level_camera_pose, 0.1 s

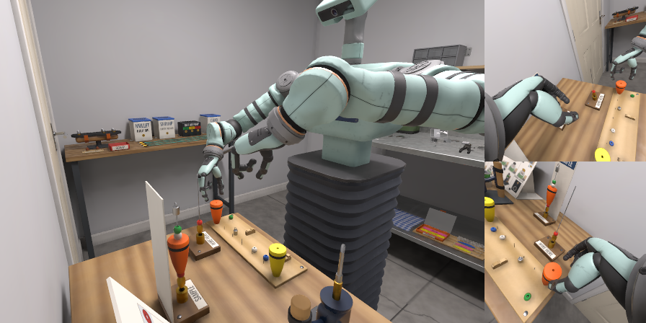R -83 308 701, 27 94 -22, -64 0 -76, 31, tips 13 9 104, 13 69 106, 5 37 63. L 16 159 456, 0 91 42, 100 0 0, 12, tips 13 -22 104, 12 -56 105, 5 -36 62. Base. Camera 407, 0 28 96, 100 -1 0
R479577425527594478436500424031t500500500i500500500m500500500 L504540364500591542600500500012t500500500i500500500m500500500 B500500500

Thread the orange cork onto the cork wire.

R480581424527594478436500424031 Lt500501500
